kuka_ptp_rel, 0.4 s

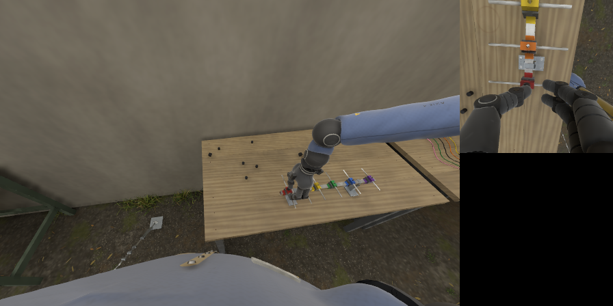R joints 103 46 -126 135 -65 -12 -24, 512 -238 152, 1 0 -100, -95 -30 -1, 19, tips 0 -21 176, 15 21 178, -15 21 178. Torso joints 862. Base. Camera 132 5 834, 63 10 -77, 16 -99 0

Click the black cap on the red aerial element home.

PTP_REL {A1 -1.10, A2 -0.19, A3 -0.16, A4 -0.74, A5 0.47, A6 -0.81, A7 -0.58}
GRIP(20.6)
SET_thumb({thumb_x 0.0, thumb_y -1.2, thumb_z 0.2})
